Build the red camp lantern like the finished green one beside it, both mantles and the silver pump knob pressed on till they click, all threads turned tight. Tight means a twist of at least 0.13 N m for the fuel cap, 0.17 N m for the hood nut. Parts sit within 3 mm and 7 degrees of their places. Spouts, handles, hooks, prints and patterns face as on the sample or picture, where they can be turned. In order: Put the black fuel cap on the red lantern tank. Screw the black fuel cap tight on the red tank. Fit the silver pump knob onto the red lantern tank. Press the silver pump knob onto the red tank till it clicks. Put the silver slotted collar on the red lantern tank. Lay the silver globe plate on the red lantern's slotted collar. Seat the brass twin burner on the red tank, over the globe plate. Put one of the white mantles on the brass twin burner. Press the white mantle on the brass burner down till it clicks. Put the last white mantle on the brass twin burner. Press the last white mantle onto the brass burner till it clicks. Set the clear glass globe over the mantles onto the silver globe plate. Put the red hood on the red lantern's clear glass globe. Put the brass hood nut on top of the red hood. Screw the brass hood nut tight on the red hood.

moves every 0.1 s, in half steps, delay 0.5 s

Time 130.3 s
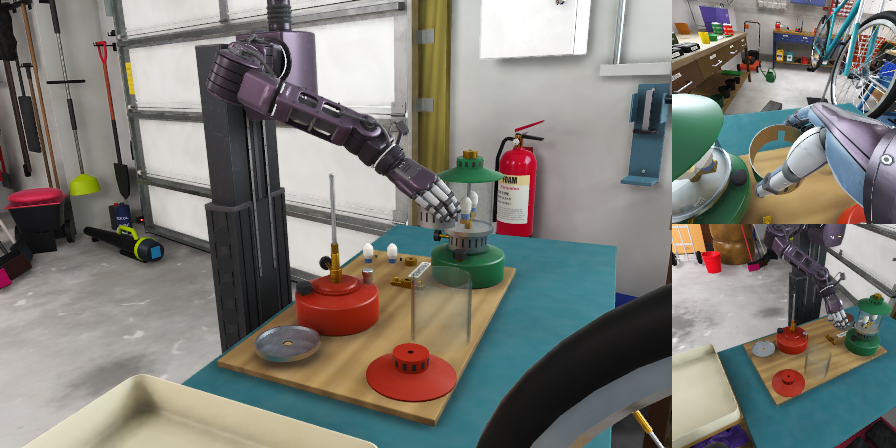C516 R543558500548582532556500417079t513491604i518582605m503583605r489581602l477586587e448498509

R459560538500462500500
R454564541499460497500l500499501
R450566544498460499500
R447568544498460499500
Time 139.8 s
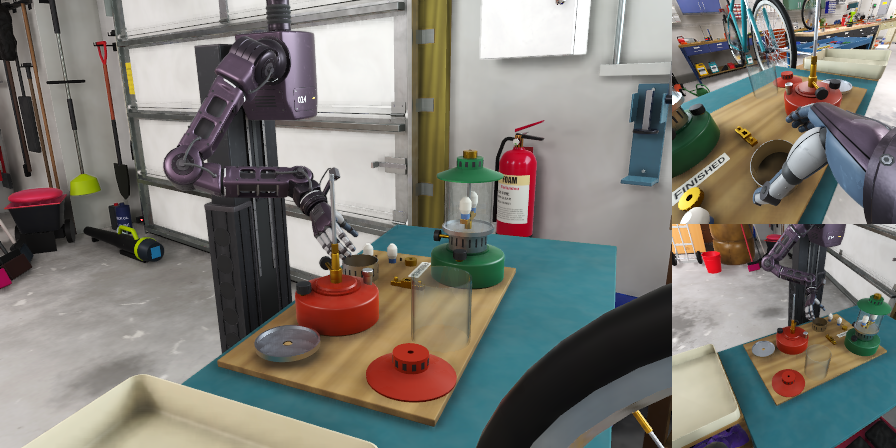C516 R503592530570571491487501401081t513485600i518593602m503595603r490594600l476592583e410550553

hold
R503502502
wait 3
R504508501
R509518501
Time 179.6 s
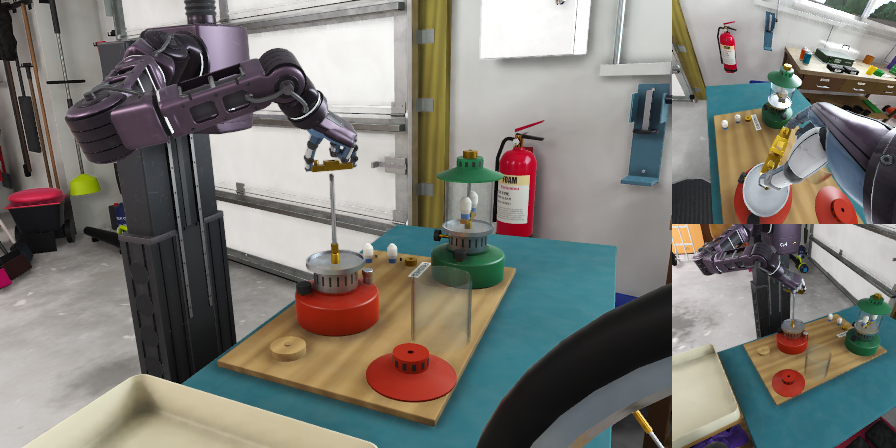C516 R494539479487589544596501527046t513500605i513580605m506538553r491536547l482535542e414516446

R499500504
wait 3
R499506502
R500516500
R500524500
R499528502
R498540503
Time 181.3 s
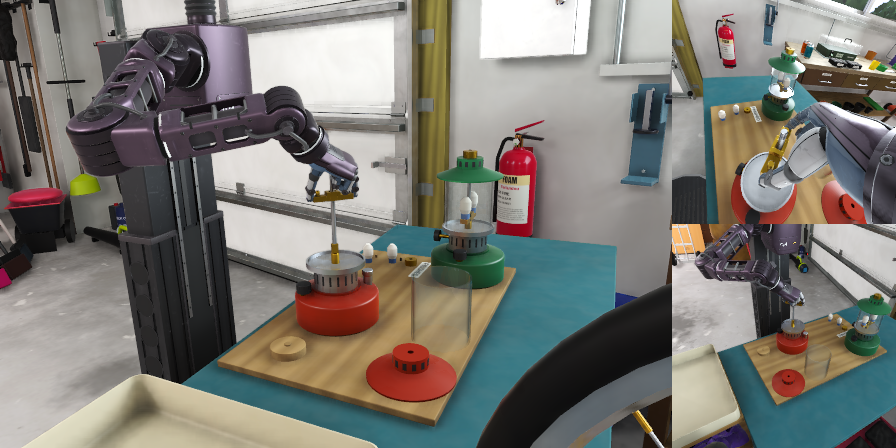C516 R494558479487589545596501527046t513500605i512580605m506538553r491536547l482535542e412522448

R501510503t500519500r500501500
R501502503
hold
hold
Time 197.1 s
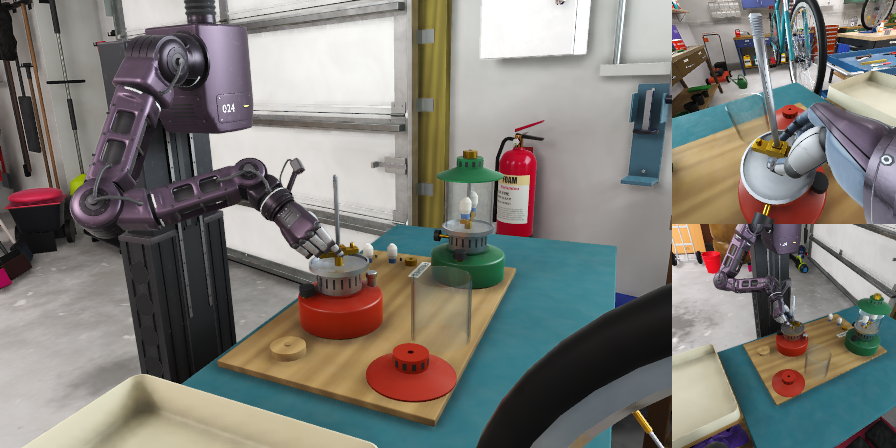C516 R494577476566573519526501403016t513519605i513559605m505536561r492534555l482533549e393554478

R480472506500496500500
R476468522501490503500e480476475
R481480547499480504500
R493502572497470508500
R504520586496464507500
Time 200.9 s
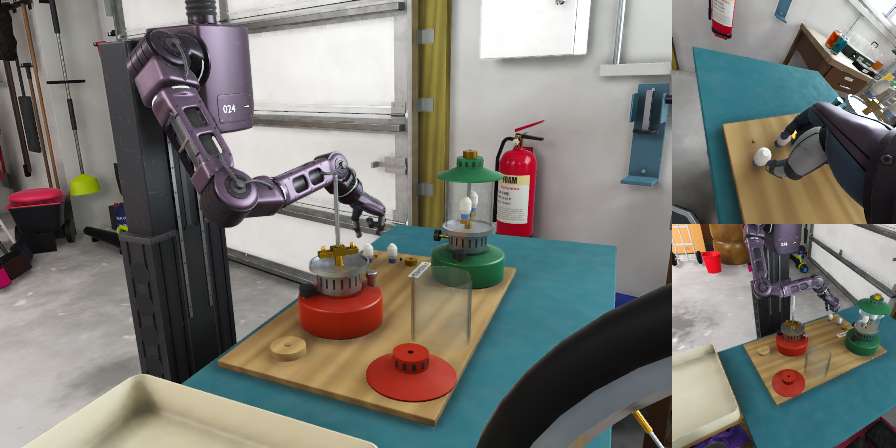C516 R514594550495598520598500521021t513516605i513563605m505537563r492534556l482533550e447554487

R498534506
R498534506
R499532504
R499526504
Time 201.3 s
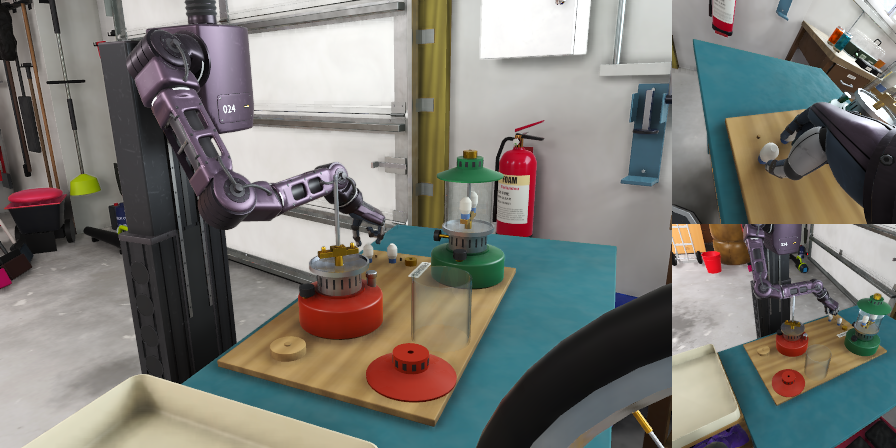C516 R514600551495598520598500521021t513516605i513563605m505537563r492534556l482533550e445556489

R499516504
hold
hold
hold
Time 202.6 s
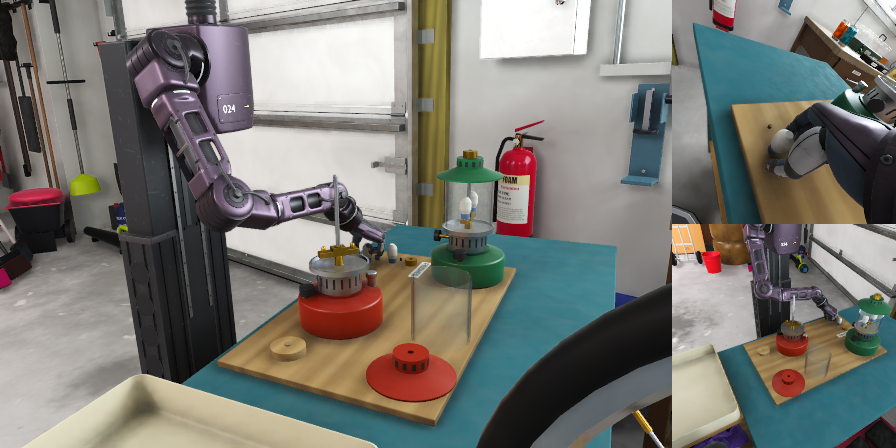C516 R514609552496598520598500521014t513521605i513560605m505537563r492534556l482533550e444558493

Rt500505500i500496500
Rt500505500i500496500
Rt500503499i500498499m500500499
Rt500506497i501494498m500500498r500500498l500500498
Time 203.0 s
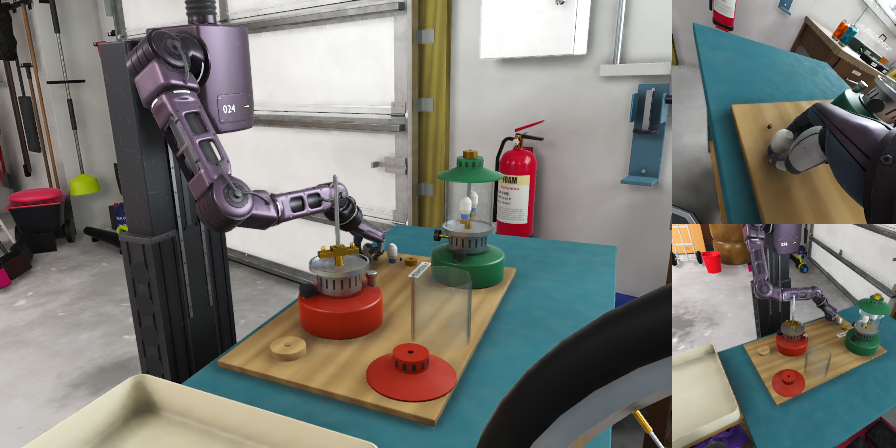C516 R514609552496598520598500521007t513526605i513555605m505537563r492534556l482533550e444558493

Rt500507497i501493498m500500497
Rt501508497i501492498r500500497l501500498
Rm500500497l501500498
Ri501492498r500500498
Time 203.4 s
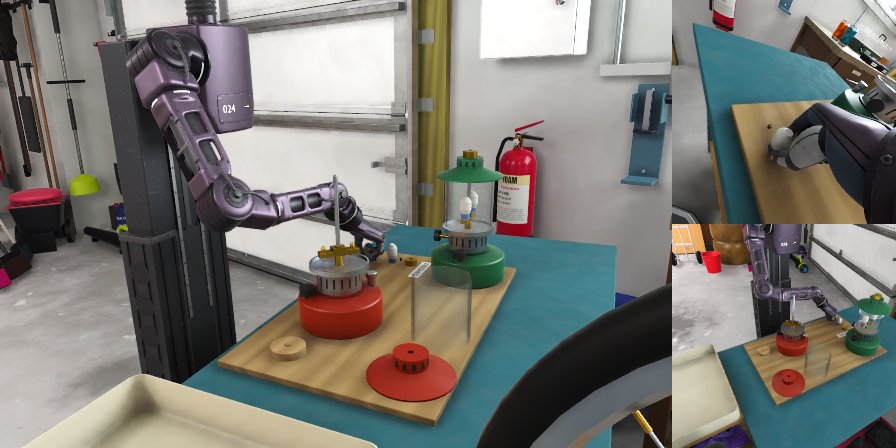C516 R514609552496598520598500521004t513529605i513554606m505537563r492534556l482533550e444558493

Rm500500497r500500498l500500498
Rt501508498r500500498l500500498
R500496500i501492498m500500497r500500498
R500484500r500500498l500501498
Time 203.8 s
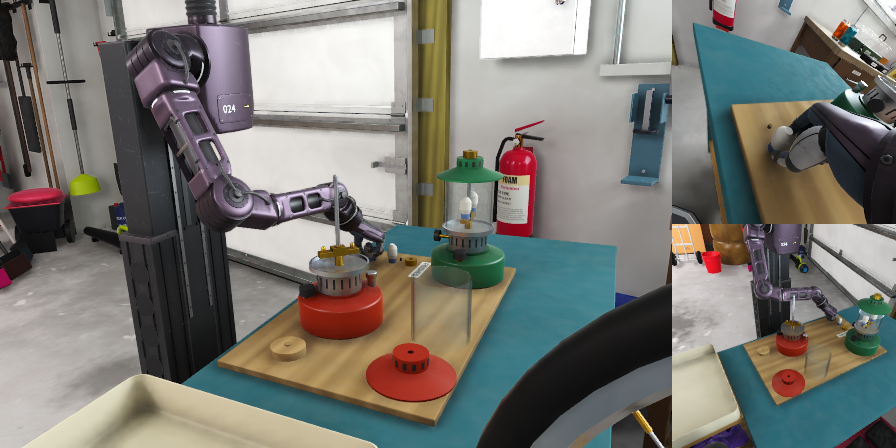C516 R514609552496598520598500521002t513530604i513553605m505537560r492534553l482533548e444558493

R501466496500498500500t501509497i501491497m500500498r500500498
R498446477500488500500m500500498r500501498l500501498e515470455
R497432453500476500500i502490497
R498424434499468502500t502511497i502490497m500501498l500501499
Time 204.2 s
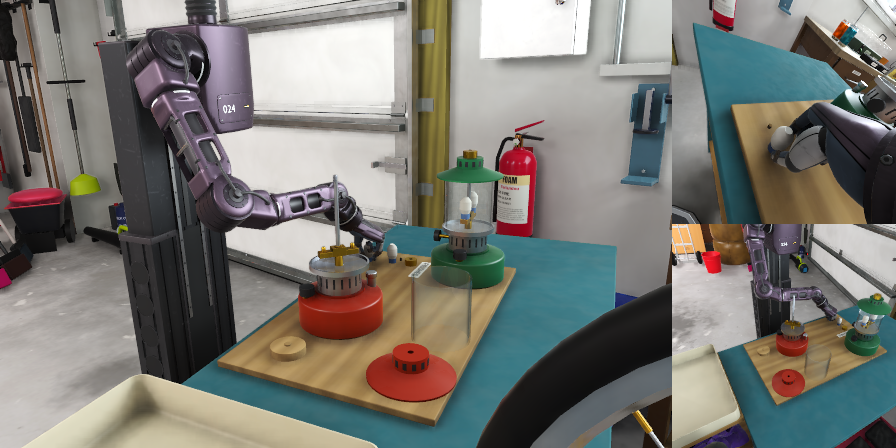C516 R514609552496598520598500521002t513530604i513553605m505537556r492533550l482533545e444558493

R497424424499464502500t502512496i502488496r500501499
R497424421500460500500t502513496
R496424418502460501500i502487496r500501499
R497424421502460501500r500501499
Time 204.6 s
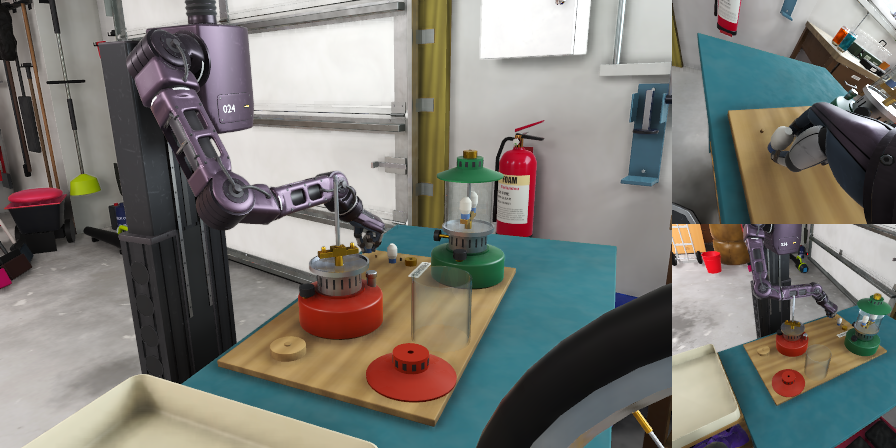C516 R513597546494598519595500532002t513530604i513552605m505537554r492534548l482535543e446553484

R497424421499460502500
R497428421499460502500
R498432422499460502500
R498446427500462500500
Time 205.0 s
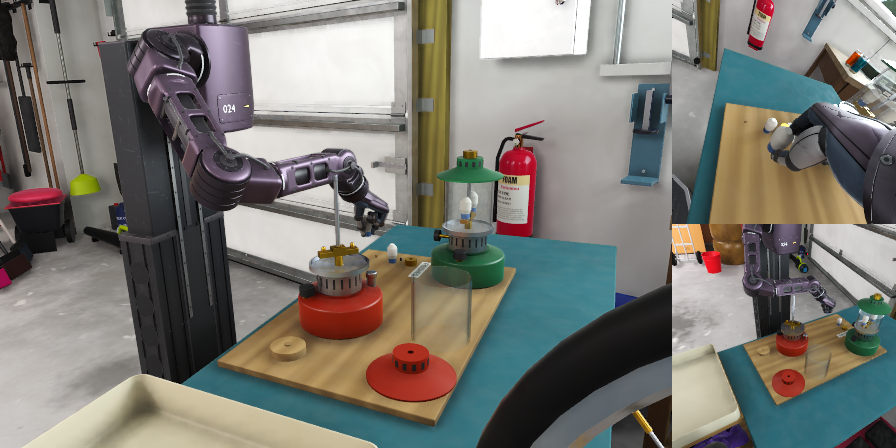C516 R512582529489598517583500556002t513531604i513552605m505538553r492535547l482535543e448537467

R497462428500462500500
R490482427502460501500
R484498422502460501500e499480490
R477508418502460501500e502468487
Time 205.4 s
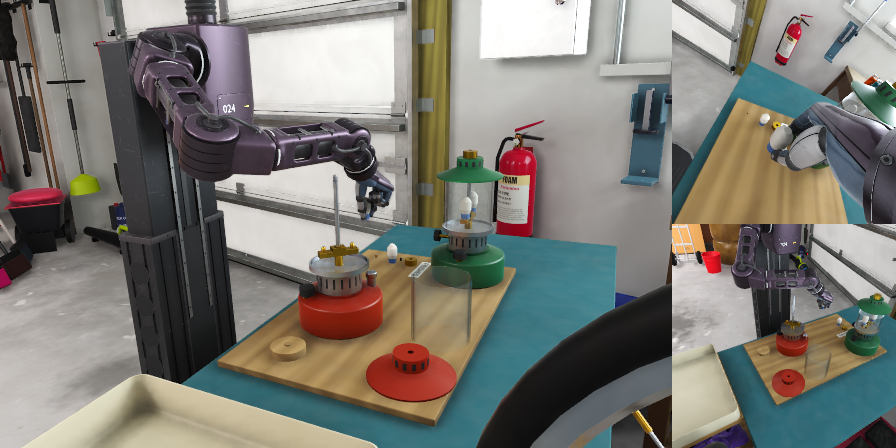C516 R511569515485598513567501574002t513531604i514552605m505538553r492536547l482535543e447524458

R473510413499460502500e504458486
R473508413499460502500e509454489
R474508419500464500500e514456493
R482514443500476500500e511470498
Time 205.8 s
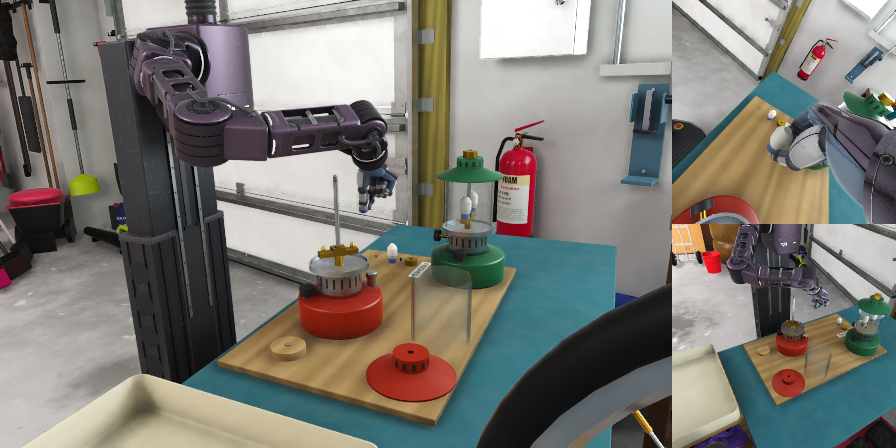C516 R510565500481598510545499589002t513531604i514552605m505538553r492536547l482535543e446520455

R490522472499486502500e512484503
R495518492e511494505
R498510499e506492502
Re500492500
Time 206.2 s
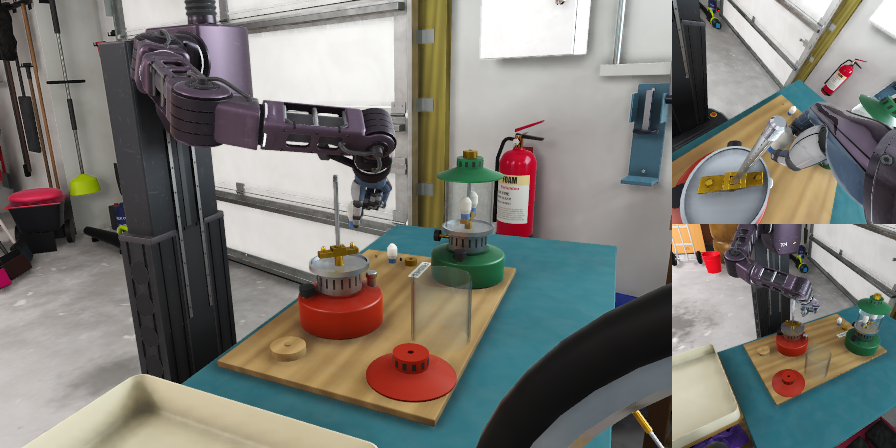C516 R504567480479598505517499599002t513531604i514552605m505538553r492536547l482535543e448511453

hold
hold
hold
hold
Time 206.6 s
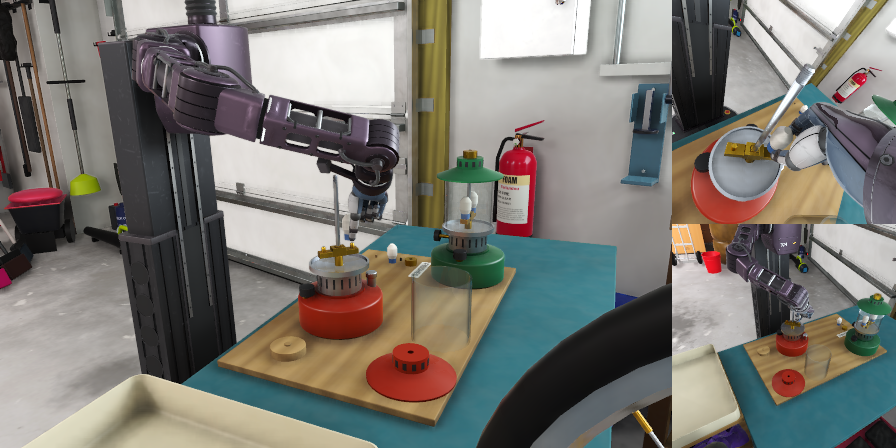C516 R503570477478597504513499599002t513531604i514552605m505538553r492536547l482535543e450508454

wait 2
R498498503
hold
Rt503512496
hold
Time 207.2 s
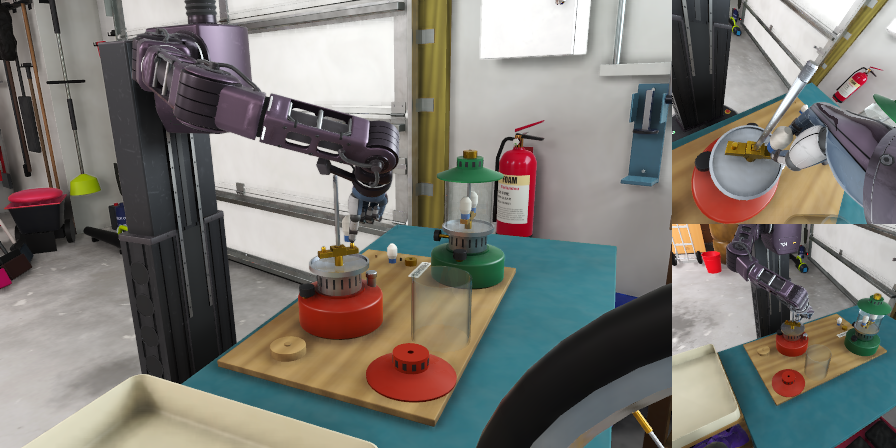C516 R503570477478597504513499599002t513531604i514552605m505538553r492536547l482535543e450508454

hold
R502500504e502496501
R504502505e508492503
R506504506501500498500e512492503
R504506505e508496503
R502508504e508500503
R501510503
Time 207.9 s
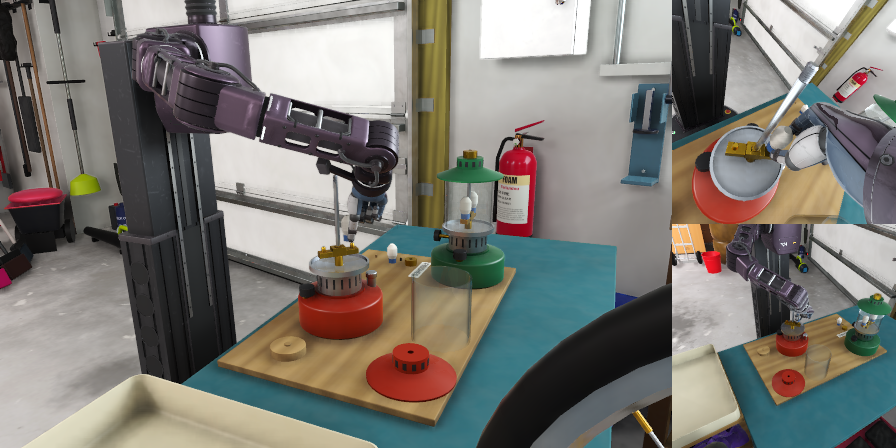C516 R503570477478597504513499599002t514530604i514552605m505538553r492536547l482535543e450508454

R501510503500500500500
R499510502
R499498502
hold
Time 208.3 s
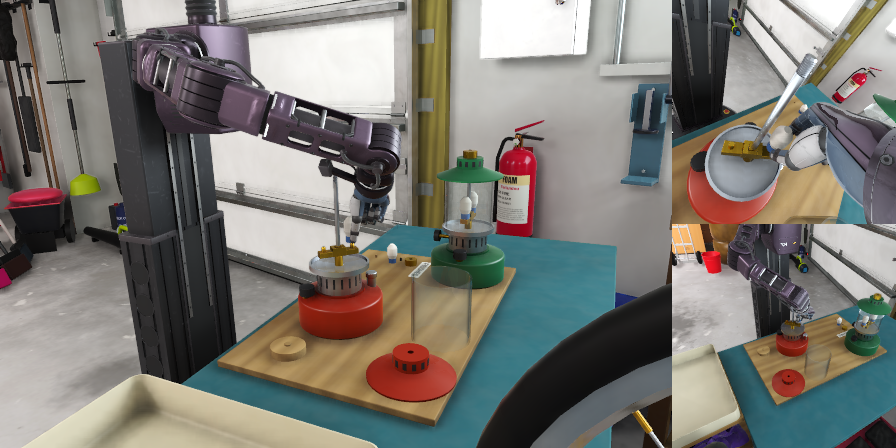C516 R504572478478598504513499599002t514530604i514552605m505538553r492536547l482535543e452507454

hold
hold
R498500503
Rt500512496
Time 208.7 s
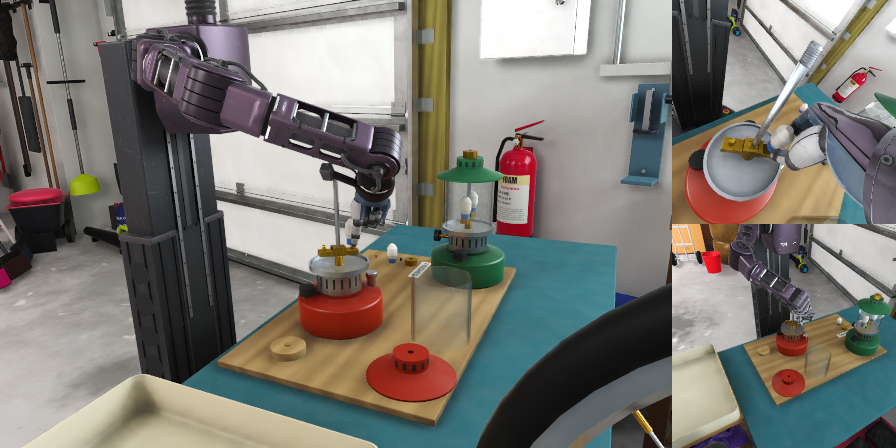C516 R504572478478598504513498599002t515530604i514552605m505538553r492536547l482535543e452507455

hold
R498498499503500499500
R498498499506500499500e503498499
R498502499e504496501
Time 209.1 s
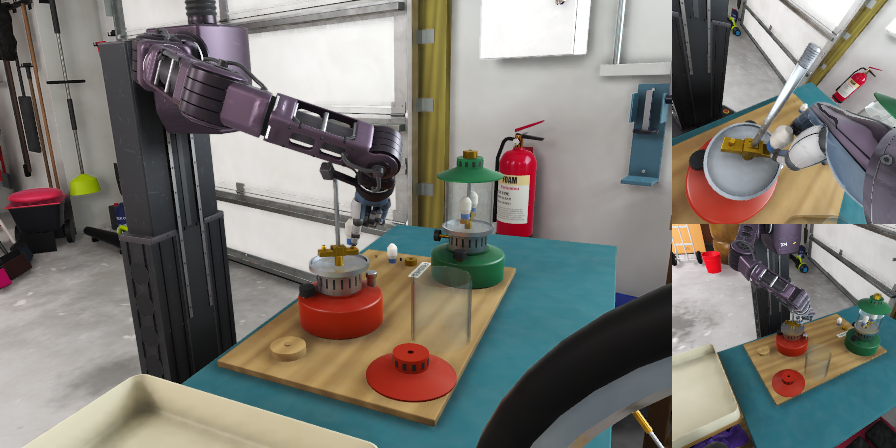C516 R504572478478598504513498599002t515530604i514552605m505538553r492536547l482535543e452507455

R499508502e508498503
R499510502
R499500502
R499498502
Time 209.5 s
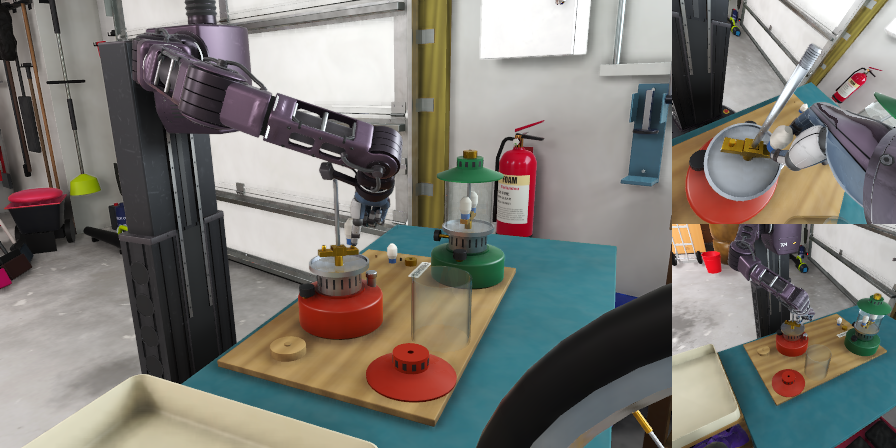C516 R504572477479597506513497599002t514530604i514552605m505538553r492536547l482535543e452507454

hold
hold
hold
hold
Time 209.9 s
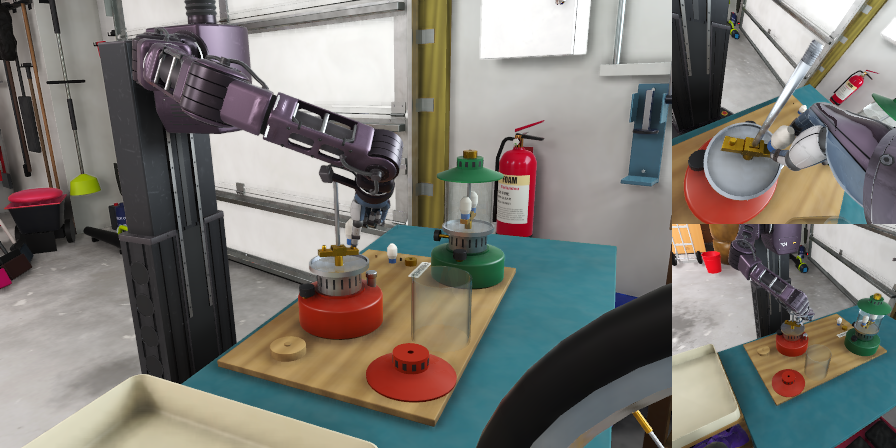C516 R504573477479598507513496599002t514531604i514552605m505538553r492536547l482535543e453506455

hold
R499500502
R498498503501500498500
R498500503502500497500
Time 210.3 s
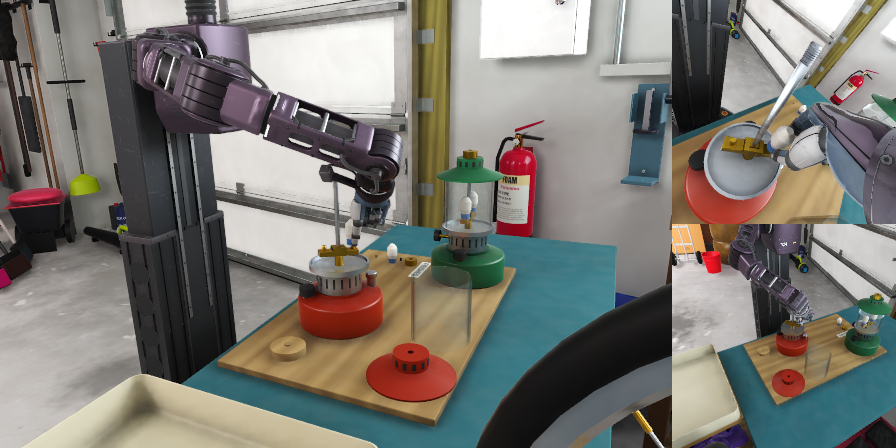C516 R504572477479597507513496599002t514531604i514552605m505538553r492536547l482535543e452506455

R498506503
R499508502
R501510503
R501498503
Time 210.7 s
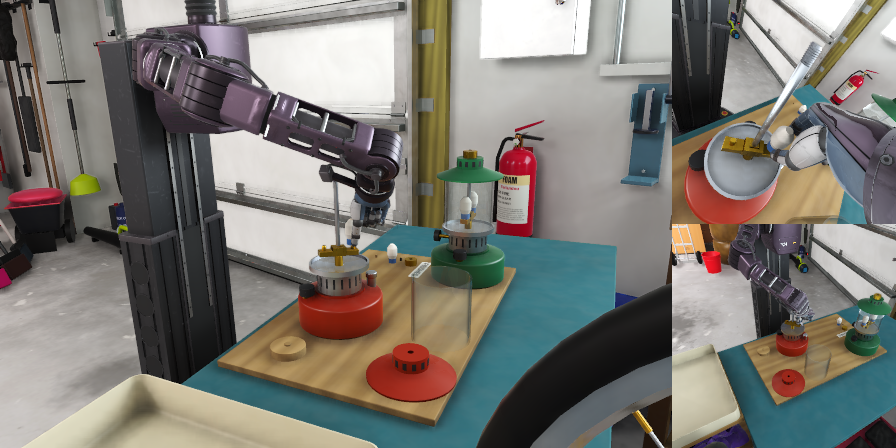C516 R504572477479597507513496599002t514531604i514552605m505538553r492536547l482535543e452506455

hold
hold
hold
R498500503
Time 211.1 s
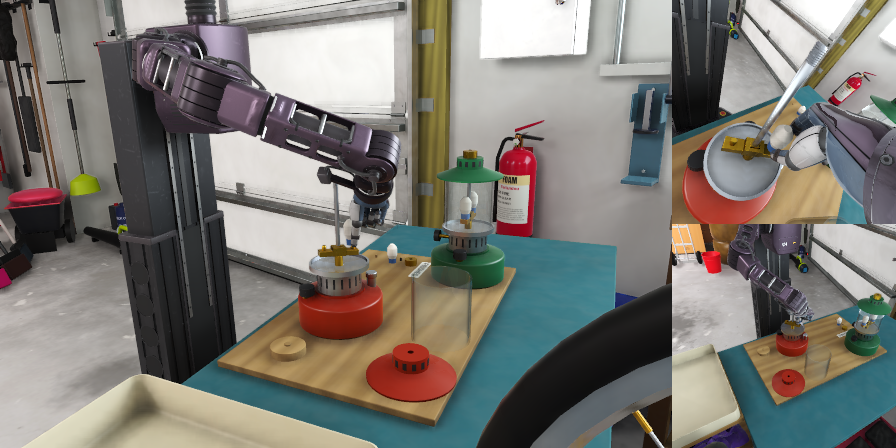C516 R504573477480598508513494599002t514531604i514552605m505538553r492536547l482535543e452507454

hold
hold
R497498501
hold
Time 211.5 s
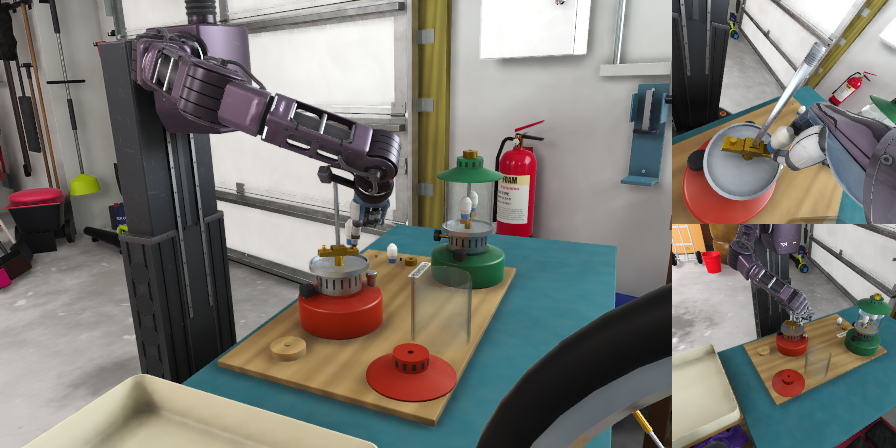C516 R504572477480598508513495599002t514530604i514552605m505538553r492536547l482535543e452506454

R497504501
R497508501
R499510502
R499498502
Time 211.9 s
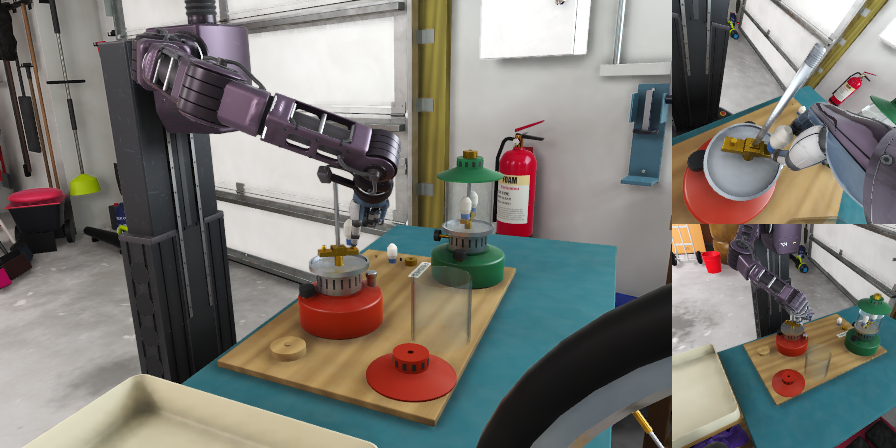C516 R504572477480598508513495599002t513530604i514552605m505538553r492536547l482535543e451506454

hold
hold
hold
hold
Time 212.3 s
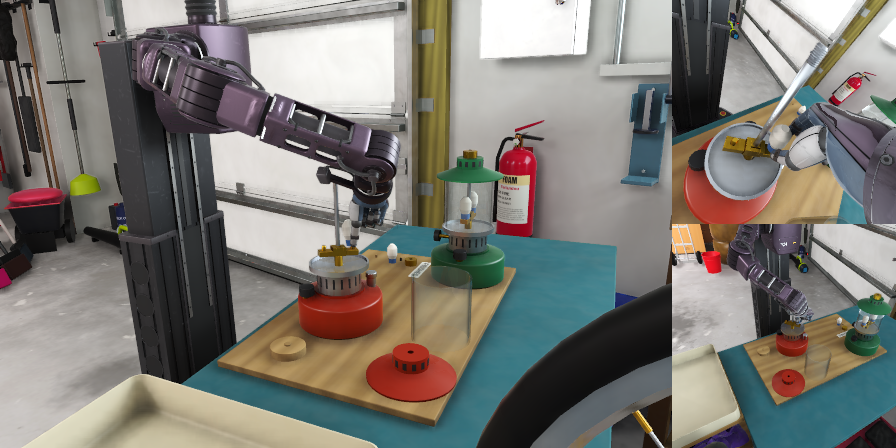C516 R503573477480598508513494599002t513531604i514552605m505538553r492536547l482535543e451507454

hold
R500500500501500503500
R503500499499500509500
R506500502500500514500t502511496i501487495
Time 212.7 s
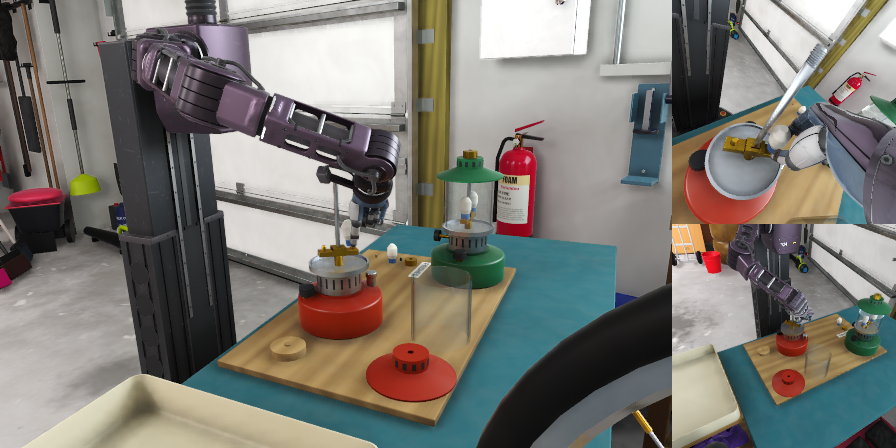C516 R503572477480598508513495599002t513531604i514552605m505538553r492536547l482535543e451507454

R506500502499500516500e538488522
R504502501498500513500e536478521
R502504501
R501508503
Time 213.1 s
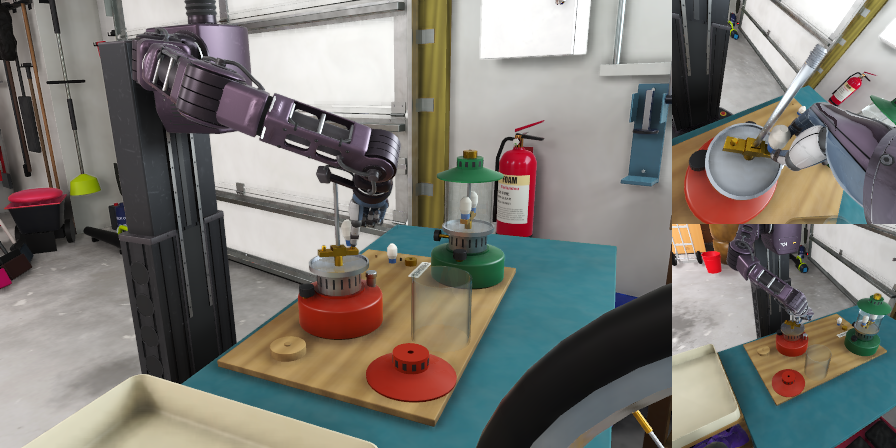C516 R503572477479597508514494599002t513531604i514552605m505538553r492536547l482535543e452507455

R499510502
R499510502
R499498502
hold
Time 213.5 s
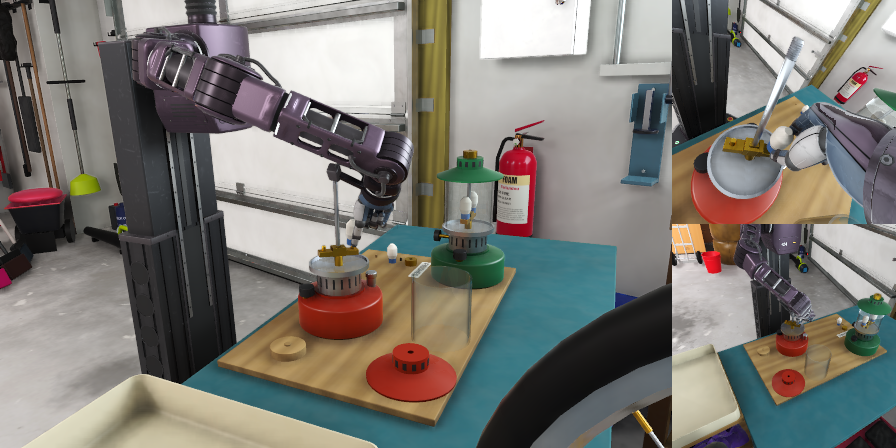C516 R504573476469595508514496599002t514530604i513551605m505538553r492536547l482535543e459504459

hold
R498500503
hold
hold
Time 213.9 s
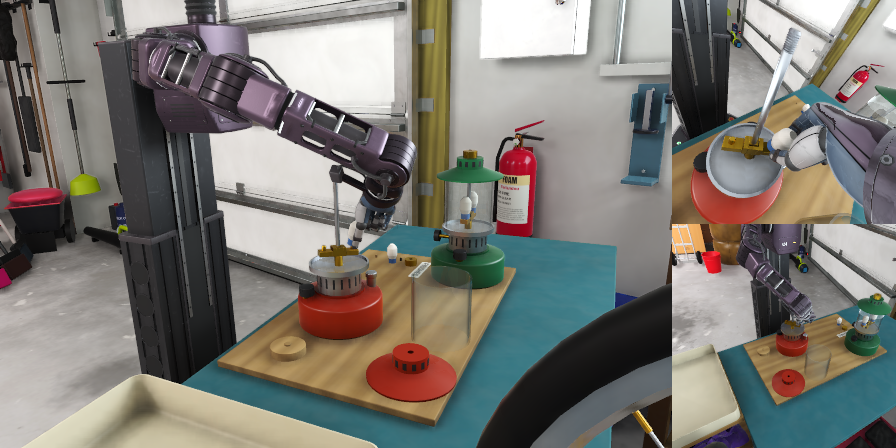C516 R505573477470595508514496599002t515530604i513550604m505538552r492536547l482535543e459505459

R498494503499500497500
R498490503497500493500
R497490505494500484500t500513496
R496492507489500476500
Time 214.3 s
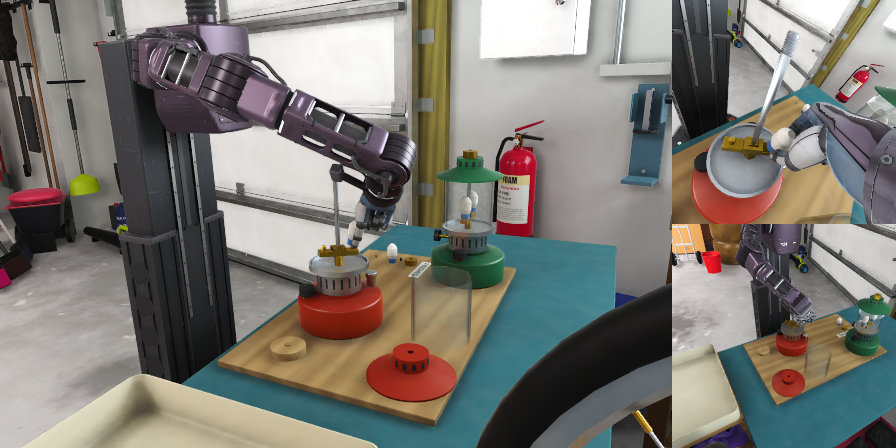C516 R504573477469595508514496599002t514530604i513551604m505538552r492536547l482535543e459505459

R494494506489500476500
R497496505493500481500
R498498506498500489500
R499498504499500494500
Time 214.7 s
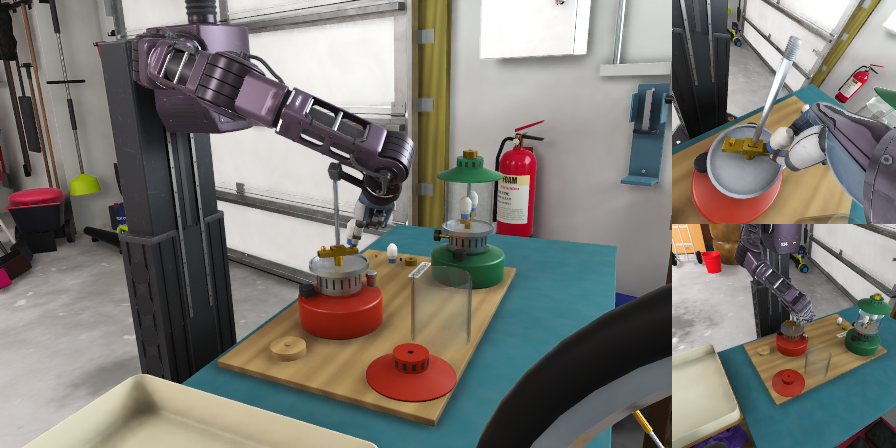C516 R504572477474596506514498599002t514530604i513551604m505538552r492536547l482535543e456503456

hold
hold
hold
R498498503499500502500
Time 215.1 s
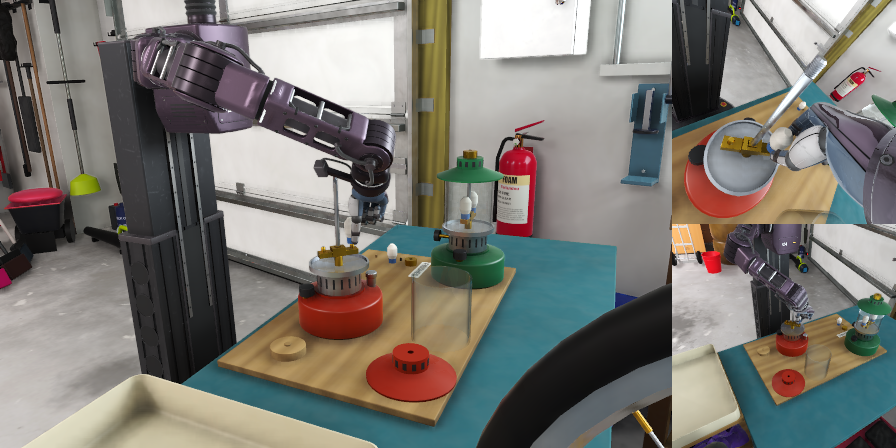C516 R504571477487599501514501599002t513529605i513551604m505538552r492536547l482535543e450500452

R498498503499500504500
R499498504500498507500
hold
R499500504499500504500
hold
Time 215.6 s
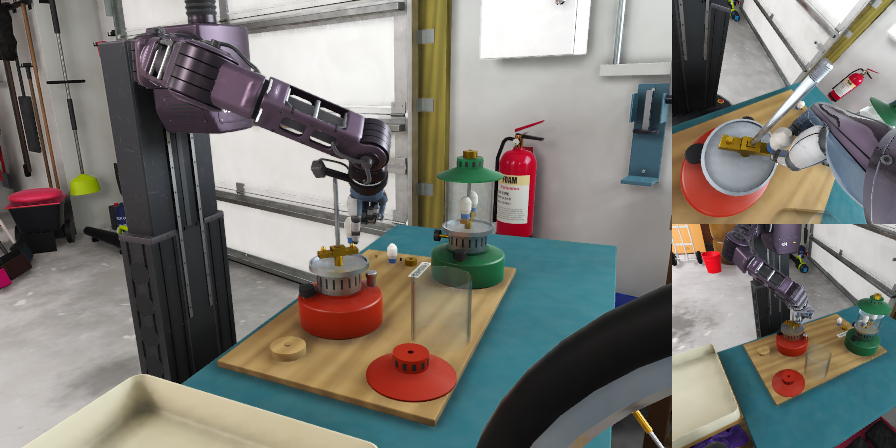C516 R504571477488599500514502599002t513529605i513551604m505538552r492536547l482535543e450500452

hold
hold
hold
R499500502
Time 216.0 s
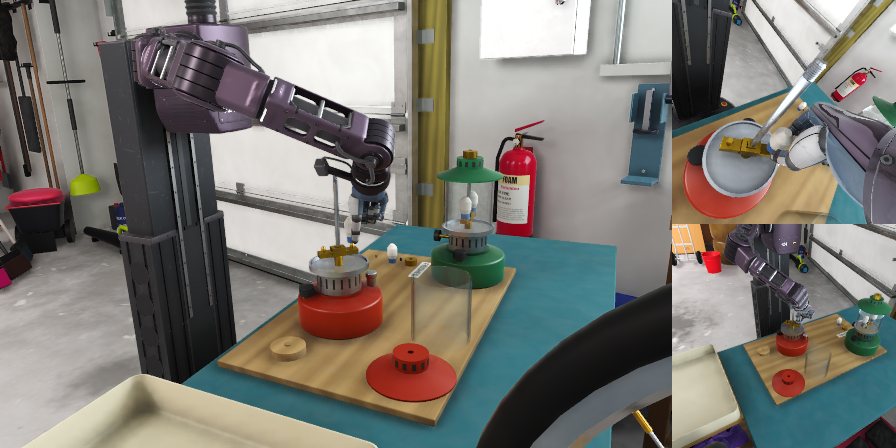C516 R504571477484599500513502599002t513529605i513551604m505538552r492536547l482535543e451500453

R499502502
R499506502
R499506502
R498506503
R499506504
R498508503
R499506502
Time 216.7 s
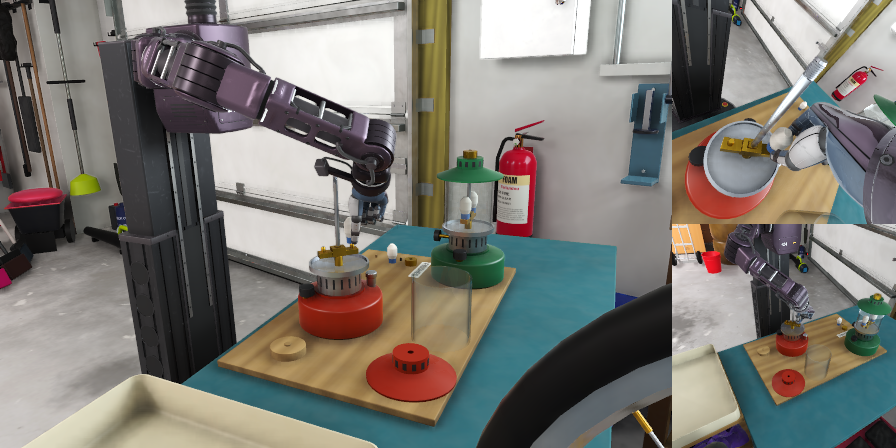C516 R504572477483599500513502599002t513529605i513551604m505538552r492536547l482535543e451501453

hold
hold
R499500502
Re506494502
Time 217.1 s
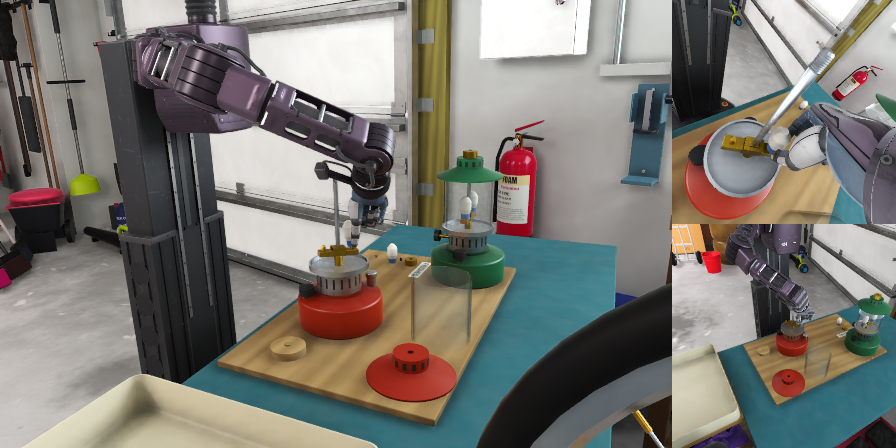C516 R504573477483599500513502599002t513530605i513551604m505538552r492536547l482535543e452502453

hold
hold
hold
Rt500510497i501492498
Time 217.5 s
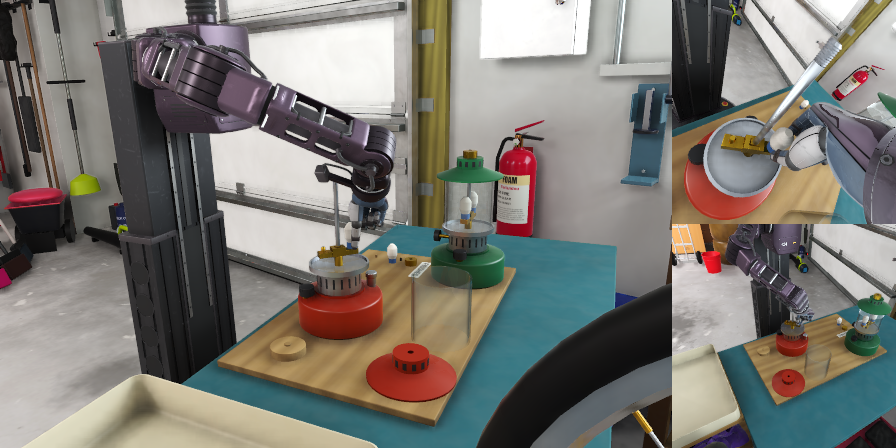C516 R504574477483599500513502599002t513530605i513551604m505538552r492536547l482535543e452502453

Rt500503499i500497499
R498498503t500499500i500501500
Rt500496500i500502500
Rt501495500i500504500
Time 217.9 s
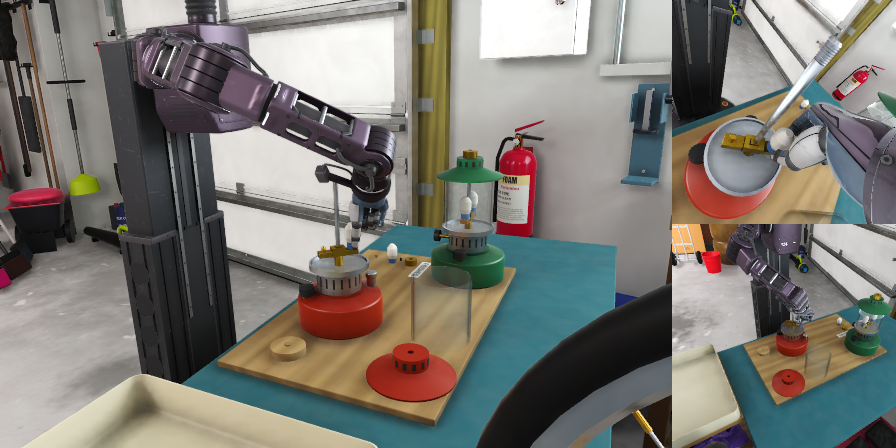C516 R504574477483599500513502599002t513530605i513551604m505538552r492536547l482535543e452501454

Rt501488500i500510500m500499504r500500503l501498502
Rt500491500i500508500m500500505r500499503l500499502
Ri500504500m500500505r500498506l500498505
Rm500500505r500500504l500499503
